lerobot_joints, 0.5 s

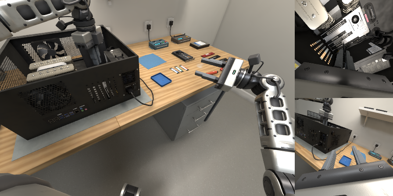R joints 35 15 -7 81 -83 69 -94, 568 -83 166, 32 95 0, 82 -28 51, 50. L joints 104 52 -95 76 -83 97 115, 511 345 164, 0 0 -100, 100 0 0, 8. Torso joints 345. Camera 118 20 410, 68 18 -71, 25 -97 0
{"right_j1.pos": 35.0, "right_j2.pos": 14.8, "right_j3.pos": -6.7, "right_j4.pos": 81.3, "right_j5.pos": -82.8, "right_j6.pos": 68.8, "right_j7.pos": -93.6, "right_grip.pos": 46, "left_j1.pos": 103.8, "left_j2.pos": 51.9, "left_j3.pos": -95.5, "left_j4.pos": 76.3, "left_j5.pos": -83.1, "left_j6.pos": 97.5, "left_j7.pos": 114.6, "left_grip.pos": 7, "t1.pos": 344.9}

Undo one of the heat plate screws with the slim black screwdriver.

{"right_j1.pos": 35.0, "right_j2.pos": 14.8, "right_j3.pos": -6.8, "right_j4.pos": 81.4, "right_j5.pos": -82.8, "right_j6.pos": 68.8, "right_j7.pos": -93.6, "right_grip.pos": 46, "left_j1.pos": 102.8, "left_j2.pos": 51.2, "left_j3.pos": -93.9, "left_j4.pos": 75.6, "left_j5.pos": -84.0, "left_j6.pos": 98.0, "left_j7.pos": 46.6, "left_grip.pos": 0, "t1.pos": 344.7}
